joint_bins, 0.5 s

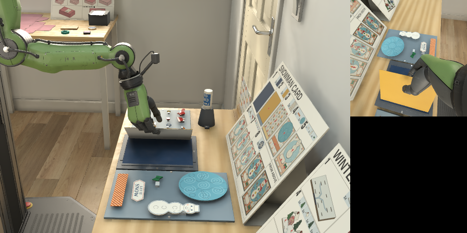R joints 3 12 89 -74 115, 493 -262 102, 49 39 -78, -15 -84 -52, 13, tips 15 27 125, 15 67 125, 6 43 74, -10 40 66. Torso joints 897. Base. Camera 463 -1290 645, 7 89 -45, 100 -7 2

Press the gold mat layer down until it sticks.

129 133 82 182 136 34 128 128 128 128 128 128 128 128 128 128 128 128 128 128 128 128
